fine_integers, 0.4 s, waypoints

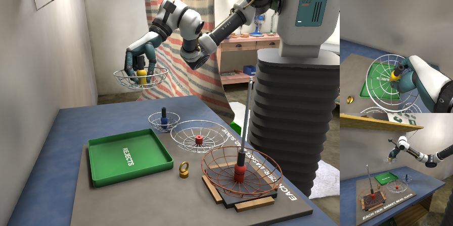R 519 -494 1110, 34 15 -93, 40 -92 0, 16, tips 14 29 124, 24 61 125, 6 59 125, -10 43 56, -22 41 51. Base. Camera 1127 -208 1290, -87 -29 -40, -31 95 -2
51897,-49389,111035,-29457,-6178,-5717,1617,1437,2851,12423,2385,6066,12492,637,5871,12550,-1019,4314,5588,-2198,4148,5087,0,0,0

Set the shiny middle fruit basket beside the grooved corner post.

47380,-61131,102159,-30536,-2219,-5914,145,1642,4399,12008,2263,5362,12286,581,4901,12089,-1070,4276,5538,-2139,4104,5120,-14,3,2
